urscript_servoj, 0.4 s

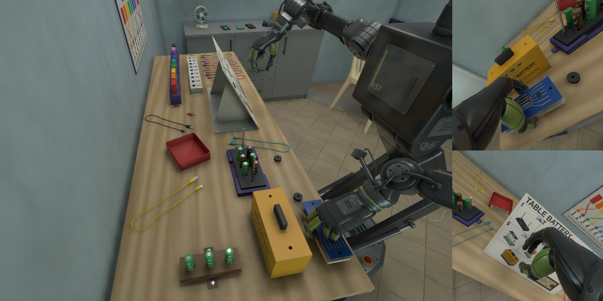R joints 136 87 -116 133 80 -77 48, 381 -319 226, 0 3 -100, 100 0 0, 27, tips 15 26 124, 24 67 125, 6 67 125, -10 40 66, -21 39 59. L joints 96 74 -124 138 30 -61 85, 375 260 34, 1 0 -100, -100 -1 -1, 52, tips 15 -13 124, 24 -80 125, 6 -80 125, -10 -42 56, -20 -38 54. Torso joints 374. Base. Camera 671 503 566, -13 -73 -67, -98 18 0
servoj([2.3780, 1.5235, -2.0292, 2.3241, 1.3878, -1.3359, 0.8331]) # right
rq_move(185) # right
set_thumb([0.015, 0.026, 0.124]) # right
set_index([0.024, 0.067, 0.125]) # right
set_middle([0.006, 0.067, 0.125]) # right
set_ring([-0.010, 0.040, 0.066]) # right
set_little([-0.021, 0.039, 0.059]) # right
servoj([1.6808, 1.2867, -2.1606, 2.4085, 0.5213, -1.0691, 1.4779]) # left
rq_move(117) # left
set_thumb([0.015, -0.013, 0.124]) # left
set_index([0.024, -0.080, 0.125]) # left
set_middle([0.006, -0.080, 0.125]) # left
set_ring([-0.010, -0.042, 0.056]) # left
set_little([-0.020, -0.038, 0.054]) # left
set_torso([0.374])
set_base([0.000, 0.000, 0.0000])

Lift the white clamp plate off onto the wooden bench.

rq_move(184) # right
set_middle([0.006, 0.068, 0.125]) # right
set_little([-0.021, 0.039, 0.058]) # right
servoj([1.6355, 1.2698, -2.1683, 2.3857, 0.4653, -1.0520, 1.5122]) # left
rq_move(157) # left
set_thumb([0.017, -0.045, 0.117]) # left
set_index([0.023, -0.064, 0.123]) # left
set_middle([0.006, -0.063, 0.120]) # left
set_ring([-0.011, -0.042, 0.056]) # left
set_little([-0.019, -0.038, 0.054]) # left
set_base([0.000, 0.000, -0.0001])
